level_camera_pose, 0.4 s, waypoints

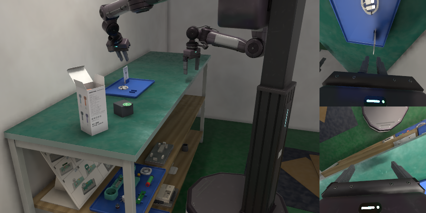R 180 412 1573, 0 100 0, -62 0 -79, 110. L -192 332 1507, 22 85 49, -95 7 30, 22. Base. Camera 473, 0 38 93, 100 0 0
R545603643500600500438500421110 L452583627522585549405507530022 B500500500

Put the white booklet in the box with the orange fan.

L452588627521585549405507530022
